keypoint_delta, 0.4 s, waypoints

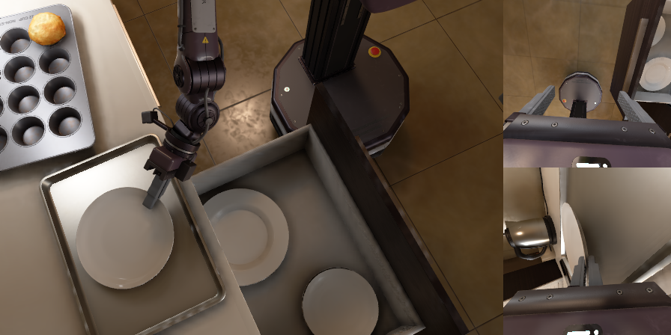R -209 907 248, -48 53 -70, 30 85 44, 4. L 488 730 408, 0 100 0, -90 0 -43, 110. Camera 1321, -1 94 33, 100 1 0

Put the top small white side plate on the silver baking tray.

R500502500494485491506518509 L501500501499499500499500500
